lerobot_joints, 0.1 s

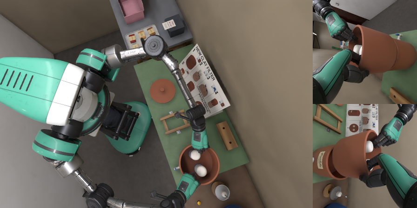R joints 72 31 -43 72 82 -73 -78, 659 -141 315, 53 2 -85, -7 100 -2, 0, tips 18 40 124, 24 55 125, 9 55 125, -10 43 56, -22 42 51. L joints 112 31 -112 79 119 -33 -60, 647 44 307, 53 1 -85, -7 100 -3, 0, tips 15 -44 123, 23 -59 125, 6 -59 125, -11 -43 56, -22 -41 51. Torso joints 279. Base. Camera 501 -15 1191, -16 19 -97, 93 37 -9
{"right_j1.pos": 71.7, "right_j2.pos": 31.3, "right_j3.pos": -42.9, "right_j4.pos": 72.0, "right_j5.pos": 81.8, "right_j6.pos": -73.4, "right_j7.pos": -78.3, "right_grip.pos": 0, "right_thumb_x.pos": 18.0, "right_thumb_y.pos": 39.9, "right_thumb_z.pos": 124.1, "right_index_x.pos": 24.1, "right_index_y.pos": 54.9, "right_index_z.pos": 125.0, "right_middle_x.pos": 9.4, "right_middle_y.pos": 55.1, "right_middle_z.pos": 124.9, "right_ring_x.pos": -9.9, "right_ring_y.pos": 42.8, "right_ring_z.pos": 55.6, "right_little_x.pos": -22.0, "right_little_y.pos": 42.1, "right_little_z.pos": 50.8, "left_j1.pos": 112.2, "left_j2.pos": 31.3, "left_j3.pos": -112.1, "left_j4.pos": 78.9, "left_j5.pos": 118.9, "left_j6.pos": -32.6, "left_j7.pos": -60.3, "left_grip.pos": 0, "left_thumb_x.pos": 15.3, "left_thumb_y.pos": -43.7, "left_thumb_z.pos": 123.0, "left_index_x.pos": 22.7, "left_index_y.pos": -59.1, "left_index_z.pos": 124.6, "left_middle_x.pos": 5.9, "left_middle_y.pos": -58.7, "left_middle_z.pos": 124.7, "left_ring_x.pos": -10.6, "left_ring_y.pos": -42.8, "left_ring_z.pos": 55.7, "left_little_x.pos": -22.0, "left_little_y.pos": -41.4, "left_little_z.pos": 51.0, "t1.pos": 278.6, "forward.pos": 0.0, "left.pos": 0.0, "turn_left.pos": 0.0}

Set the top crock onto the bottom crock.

{"right_j1.pos": 73.1, "right_j2.pos": 30.1, "right_j3.pos": -42.7, "right_j4.pos": 66.8, "right_j5.pos": 82.4, "right_j6.pos": -73.8, "right_j7.pos": -82.9, "right_grip.pos": 0, "right_thumb_x.pos": 18.7, "right_thumb_y.pos": 73.6, "right_thumb_z.pos": 105.3, "right_index_x.pos": 20.5, "right_index_y.pos": 40.4, "right_index_z.pos": 118.3, "right_middle_x.pos": 4.5, "right_middle_y.pos": 39.8, "right_middle_z.pos": 116.2, "right_ring_x.pos": -10.0, "right_ring_y.pos": 42.6, "right_ring_z.pos": 55.7, "right_little_x.pos": -21.6, "right_little_y.pos": 42.1, "right_little_z.pos": 50.8, "left_j1.pos": 111.8, "left_j2.pos": 28.2, "left_j3.pos": -113.0, "left_j4.pos": 75.9, "left_j5.pos": 119.6, "left_j6.pos": -30.8, "left_j7.pos": -60.1, "left_grip.pos": 0, "left_thumb_x.pos": 18.1, "left_thumb_y.pos": -71.8, "left_thumb_z.pos": 108.0, "left_index_x.pos": 20.9, "left_index_y.pos": -44.6, "left_index_z.pos": 118.9, "left_middle_x.pos": 5.0, "left_middle_y.pos": -41.8, "left_middle_z.pos": 114.9, "left_ring_x.pos": -10.8, "left_ring_y.pos": -43.1, "left_ring_z.pos": 55.2, "left_little_x.pos": -21.3, "left_little_y.pos": -40.5, "left_little_z.pos": 51.9, "t1.pos": 277.2, "forward.pos": -0.1, "left.pos": -0.1, "turn_left.pos": 0.0}
